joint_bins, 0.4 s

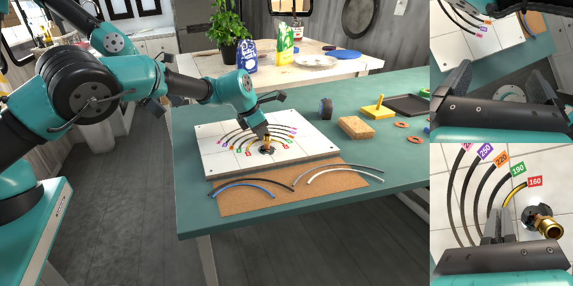R joints -26 68 61 -44 44 -125, 837 81 925, 44 -2 -90, -5 -100 0, 5. L joints -14 18 120 16 10 141, 566 144 1049, 51 -46 -73, -56 -82 12, 94. Camera 572 -525 1327, 14 83 -54, 97 -23 -10

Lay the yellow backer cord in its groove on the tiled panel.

128 129 128 127 127 129 44 128 128 128 128 128 128 255
